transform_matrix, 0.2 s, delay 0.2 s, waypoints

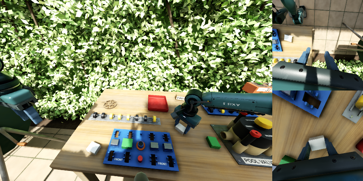R 445 -230 19, 1 -1 -100, 79 61 0, 46. L 331 404 193, -1 0 -100, 21 98 0, 49. Base. Camera 119 4 460, 85 4 -53, 5 -100 0
right matrix: -0.613 0.790 0.009 0.445 0.790 0.613 -0.005 -0.230 -0.010 0.004 -1.000 0.019; gripper: 0.046
left matrix: -0.978 0.210 -0.007 0.331 0.210 0.978 0.003 0.404 0.008 0.001 -1.000 0.193; gripper: 0.049
base: 0.000 0.000 0.000

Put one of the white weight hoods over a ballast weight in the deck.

right matrix: -0.696 0.718 0.002 0.432 0.718 0.696 -0.004 -0.217 -0.004 -0.001 -1.000 0.065; gripper: 0.036
left matrix: -0.977 0.214 -0.012 0.331 0.214 0.977 -0.001 0.404 0.011 -0.003 -1.000 0.193
